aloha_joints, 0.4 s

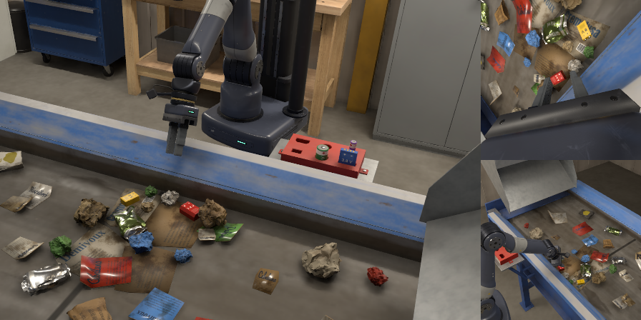R joints -11 24 99 9 27 -150, 547 110 156, 49 17 -86, -34 -87 -36, 38. Torso joints 505. Camera 1481 904 914, -71 -45 -54, -56 83 5
[-0.189, 0.415, 1.728, 0.159, 0.469, -2.626, 0.34, 0.505]

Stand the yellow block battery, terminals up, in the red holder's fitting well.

[-0.105, 0.671, 1.472, -0.144, 0.633, -2.714, 0.34, 0.505]
